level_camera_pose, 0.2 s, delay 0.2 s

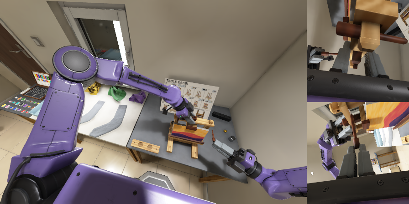R 295 493 157, -72 5 69, -5 99 -12, 10. L 210 482 288, 64 76 -14, 23 -1 97, 31. Base. Camera 788, 0 76 65, 100 0 0
R574623289428505569495599488010 L552621322564576486523499597031 B500500500

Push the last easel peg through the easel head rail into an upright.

R572620293424500565500600500000 L553623322562577486523500597000
